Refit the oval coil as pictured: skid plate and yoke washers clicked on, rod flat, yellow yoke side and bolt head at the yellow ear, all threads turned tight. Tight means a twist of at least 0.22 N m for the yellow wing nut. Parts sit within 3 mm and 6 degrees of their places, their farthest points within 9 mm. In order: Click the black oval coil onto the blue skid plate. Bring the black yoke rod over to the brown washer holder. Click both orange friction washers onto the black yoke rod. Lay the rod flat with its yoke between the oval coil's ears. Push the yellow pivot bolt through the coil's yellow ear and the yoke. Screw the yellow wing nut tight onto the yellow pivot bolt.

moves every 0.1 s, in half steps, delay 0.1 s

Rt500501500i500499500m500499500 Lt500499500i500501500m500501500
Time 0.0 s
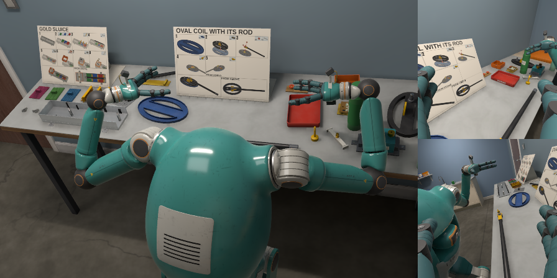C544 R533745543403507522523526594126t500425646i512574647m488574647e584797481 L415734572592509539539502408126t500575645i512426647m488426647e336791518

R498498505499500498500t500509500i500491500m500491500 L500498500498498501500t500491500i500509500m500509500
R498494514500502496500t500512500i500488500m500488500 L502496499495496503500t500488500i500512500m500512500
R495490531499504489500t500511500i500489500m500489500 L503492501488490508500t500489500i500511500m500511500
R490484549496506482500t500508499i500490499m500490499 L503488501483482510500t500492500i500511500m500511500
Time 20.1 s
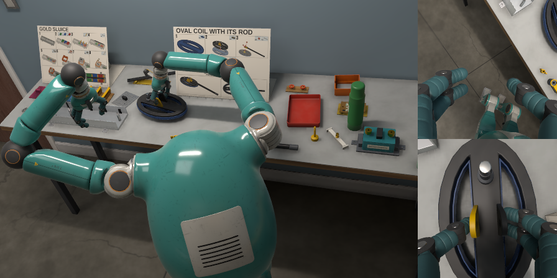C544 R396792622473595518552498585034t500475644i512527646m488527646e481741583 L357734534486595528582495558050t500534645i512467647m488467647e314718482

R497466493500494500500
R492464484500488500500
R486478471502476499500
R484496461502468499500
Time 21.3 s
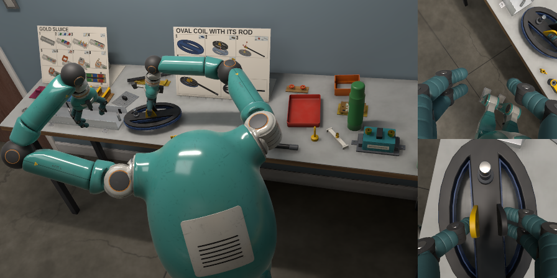C544 R388791601468595502498497600034t500475644i512527646m488527646e479743582 L357734534486595528582495558050t500534645i512467647m488467647e314718482

R497522493500494500500
R500522496
R501520497500498500500
R500518500t500523491i500480494m500480494
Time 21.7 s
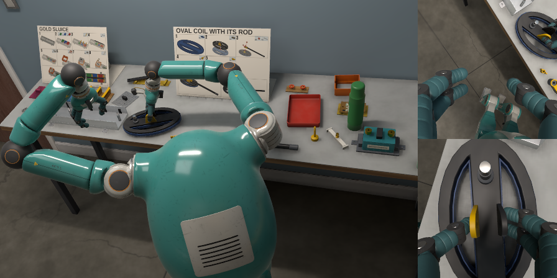C544 R387796599468595501494497600034t500475644i512527646m488527646e479746582 L357734534486595528582495558050t500534645i512467647m488467647e314718482

Rt500508498i500493499m500493499
R500504500t500499500i500501500m500501500
Rt500498500i500502500m500502500
Rt500497500i500503500m500503500
Rt500496500i500504500m500504500
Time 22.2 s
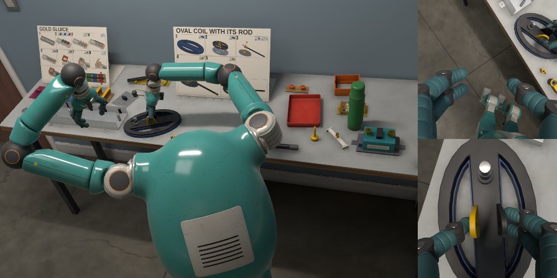C544 R387798599468595500493497600039t500473644i512529646m488529647e478747582 L357734534486595528582495558050t500534645i512467647m488467647e314718482

Rt500490501i500508500m500508500
Ri500506500m500506500
hold
Ri500502500
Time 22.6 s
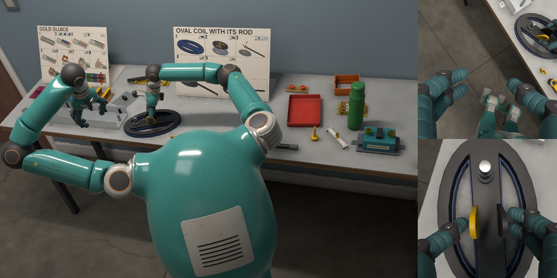C544 R387798599468595500493497600054t500464645i512535646m488535647e478747582 L357734534486595528582495558050t500534645i512467647m488467647e314718482

Rm500501500
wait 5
R504492500
R506480499
R511462499
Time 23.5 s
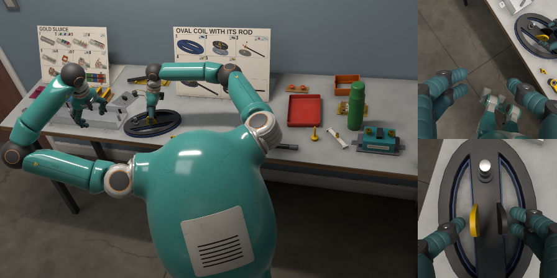C544 R388796599468595500493497600056t500463645i512536646m488536647e479746583 L357734534486595528582495558050t500534645i512467647m488467647e314718482

R515446499502496499500
R515430499504488494500
R516426497507480490500
R543438493508476489500e522456501
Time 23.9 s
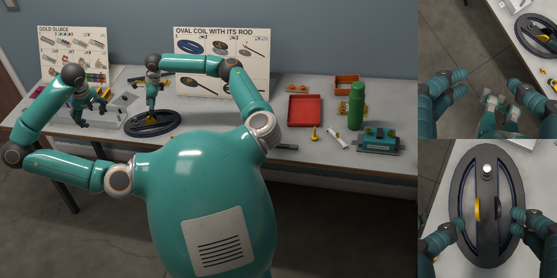C544 R391782599472596501485495599056t500463645i512536646m488536647e480738582 L357734534486595528582495558050t500534645i512467647m488467647e314718482

R577456490510476489500e557464509
R597468490510476489500e579476509
R602474487508476489500e585482507
R604478487506478489500e587482501
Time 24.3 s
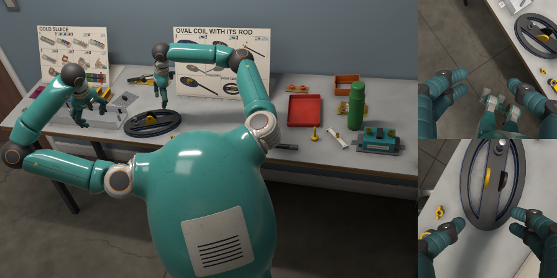C544 R411774597479598504467489594056t500463645i512536646m488536647e496732584 L357734534486595528582495558050t500534645i512467647m488467647e314718482

R604478487507478488500
R604476487507478488500
R604476487506478489500
R604474487508478489500
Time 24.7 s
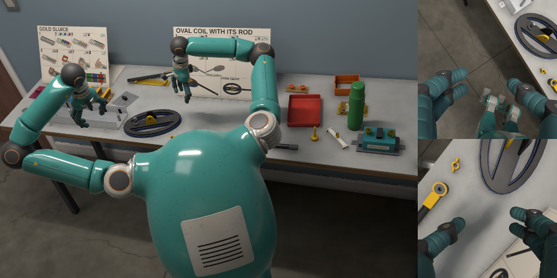C544 R434769595486599507451487586056t500463645i512536646m488536647e514729583 L357734534486595528582495558050t500534645i512467647m488467647e314718482

R602474487508478489500
R602472487507478488500e580480469
R602470487506478489500
R601468486506480489500
